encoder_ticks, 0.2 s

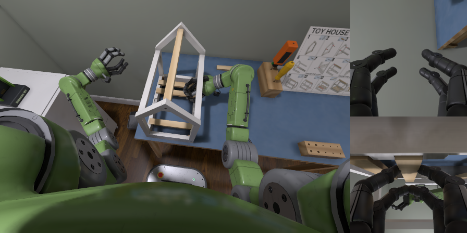R joints 0 -6 54 63 99 -126 -120, 516 4 68, 2 80 -60, -100 1 -2, 24, tips 18 -19 147, 18 21 146, -18 6 142, -18 -6 142. L joints 42 5 34 62 118 -99 -48, 615 340 151, 76 -64 0, 0 0 -100, 40, tips 18 28 146, 18 -28 146, -18 -28 147, -18 28 147. Torso joints 576. Base. Camera 95 9 641, 43 6 -90, 13 -99 0
2048,1980,2657,2761,3178,614,686,24,18,-19,147,18,21,146,-18,6,142,-18,-6,142,2522,2110,2438,2751,3395,926,1499,40,18,28,146,18,-28,146,-18,-28,147,-18,28,147,576,0,0,2048

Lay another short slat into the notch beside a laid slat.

2052,1981,2656,2760,3181,611,684,9,18,-2,140,21,-4,136,-18,-4,137,-18,3,137,2522,2109,2438,2751,3395,927,1499,40,18,29,146,18,-28,146,-18,-29,146,-18,28,147,576,0,0,2048
